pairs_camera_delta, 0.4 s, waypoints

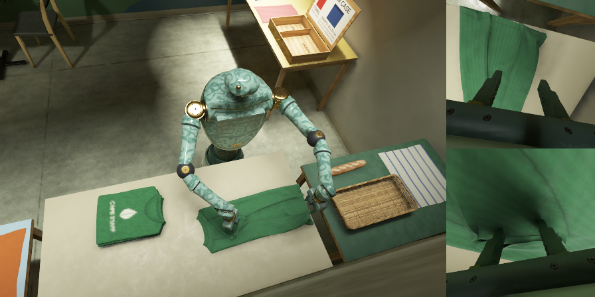R 63 440 1457, 22 61 76, 40 -77 50, 54. L 461 304 1356, -8 51 85, 26 84 -48, 60. Base. Camera 2293, 8 -51 -86

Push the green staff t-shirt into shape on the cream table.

R: position x=+20 y=+5 z=-1 | L: position x=+0 y=+0 z=+0 | base forward=+0 left=+0 turn_left=+0.0
